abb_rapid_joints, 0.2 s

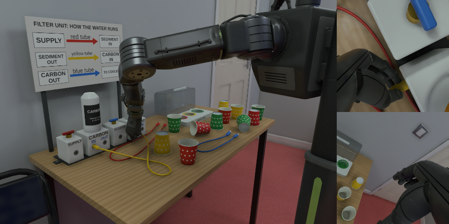R joints 24 136 2 103 133 -69 11, 377 -377 574, 0 0 -100, 100 0 0, 81, tips 13 -10 103, 18 89 104, 3 90 105, -11 90 102, -24 88 86. L joints 75 60 -108 87 78 -41 156, 550 326 46, 53 -58 -61, 22 -60 77, 7, tips 11 -31 104, 19 -50 105, 5 -51 105, -8 -36 47, -18 -35 42. Torso joints 727. Base. Camera -362 755 418, 80 -53 -27, -55 -84 1
T_ROB_R: MoveAbsJ [23.5,135.7,2.3,102.8,132.7,-69.2,11.3], vmax, fine, tool0;
T_ROB_R: g_MoveTo 80.6;
T_ROB_R: Set_thumb [12.5,-10.4,103.3];
T_ROB_R: Set_index [17.8,89.0,104.3];
T_ROB_R: Set_middle [3.3,89.6,105.3];
T_ROB_R: Set_ring [-10.5,89.9,102.2];
T_ROB_R: Set_little [-23.7,87.8,85.8];
T_ROB_L: MoveAbsJ [74.7,59.7,-108.1,86.5,78.0,-40.6,155.6], vmax, fine, tool0;
T_ROB_L: g_MoveTo 6.9;
T_ROB_L: Set_thumb [10.8,-30.6,103.9];
T_ROB_L: Set_index [19.4,-49.5,104.6];
T_ROB_L: Set_middle [5.0,-50.6,105.0];
T_ROB_L: Set_ring [-8.2,-35.7,46.8];
T_ROB_L: Set_little [-18.4,-35.1,42.4];
Set_torso [726.8];
Set_base [0.0,0.0,0.0];

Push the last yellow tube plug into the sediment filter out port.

T_ROB_R: MoveAbsJ [23.3,135.7,2.3,102.7,132.6,-69.1,11.3], vmax, fine, tool0;
T_ROB_L: MoveAbsJ [74.4,59.9,-108.0,87.1,76.9,-40.0,156.4], vmax, fine, tool0;
T_ROB_L: g_MoveTo 0.0;
T_ROB_L: Set_thumb [18.7,-66.9,81.6];
T_ROB_L: Set_index [16.5,-31.1,95.8];
T_ROB_L: Set_middle [3.7,-31.3,94.7];
T_ROB_L: Set_ring [-8.3,-35.8,46.6];
T_ROB_L: Set_little [-17.8,-34.4,43.0];
